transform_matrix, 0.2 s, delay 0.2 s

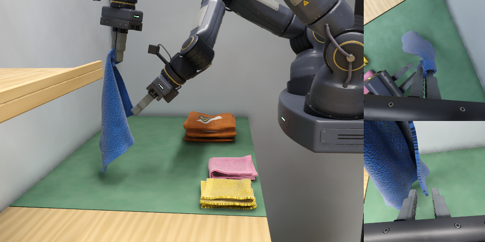R 576 103 965, 74 -3 -67, -4 -100 0, 25. L 617 131 1110, 16 3 -99, 81 -58 12, 3. Base. Camera 336 1107 1192, 11 -96 -25, -99 -11 -2
right matrix: 0.672 -0.043 0.740 0.576 -0.030 -0.999 -0.031 0.103 0.740 -0.001 -0.672 0.965; gripper: 0.025
left matrix: 0.565 0.809 0.163 0.617 0.817 -0.576 0.027 0.131 0.116 0.118 -0.986 1.110; gripper: 0.003
base: 0.000 0.000 0.000

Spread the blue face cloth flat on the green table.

right matrix: 0.671 -0.041 0.740 0.585 -0.029 -0.999 -0.029 0.102 0.741 -0.002 -0.672 0.958
left matrix: 0.563 0.810 0.163 0.617 0.818 -0.574 0.027 0.131 0.115 0.118 -0.986 1.110; gripper: 0.000
